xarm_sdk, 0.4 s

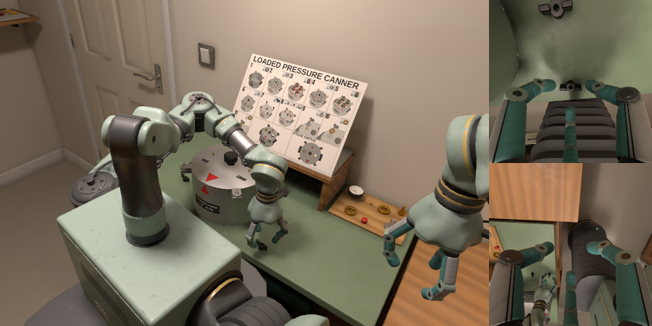R 294 -354 328, 0 0 -100, -93 36 0, 59, tips 0 -38 146, 32 19 146, -32 19 146. L 385 28 46, 0 0 -100, 50 -87 0, 53, tips 0 35 146, 30 -17 146, -30 -17 147. Base. Camera -167 -366 771, 62 53 -57, 67 -74 4
right.set_servo_cartesian([293.9, -353.7, 327.5, 179.8, -0.1, -111.3])
right.set_gripper_position(353)
right.move_thumb(0.0, -37.6, 146.4)
right.move_index(32.4, 18.6, 146.2)
right.move_middle(-32.3, 19.2, 146.2)
left.set_servo_cartesian([385.0, 27.8, 46.1, -179.8, -0.1, 29.8])
left.set_gripper_position(320)
left.move_thumb(0.0, 34.9, 146.3)
left.move_index(30.1, -17.3, 146.5)
left.move_middle(-29.9, -17.3, 146.6)
base.move(0.0, 0.0, 0.0)

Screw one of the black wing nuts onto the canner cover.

right.set_servo_cartesian([293.9, -353.6, 327.5, 179.8, -0.1, -111.3])
right.move_thumb(0.0, -37.6, 146.5)
right.move_index(32.6, 18.8, 146.2)
right.move_middle(-32.6, 19.4, 146.2)
left.set_servo_cartesian([386.1, 28.7, 36.7, -180.3, 0.0, 29.9])
left.set_gripper_position(267)
left.move_thumb(0.0, 30.9, 146.3)
left.move_index(26.1, -15.3, 146.5)
left.move_middle(-25.9, -14.3, 146.6)
base.move(0.0, 0.1, 0.0)
